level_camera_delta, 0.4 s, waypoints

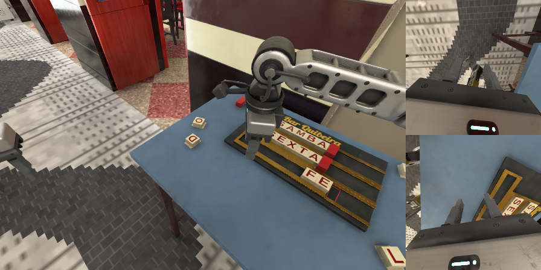R 114 346 300, 0 100 0, 15 0 99, 48. L -386 346 204, 0 100 0, 86 0 51, 48. Base. Head 0 46. Camera 467, 0 72 70, 100 0 0

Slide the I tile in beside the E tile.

R592508476500581500500 L500499500 B500500500
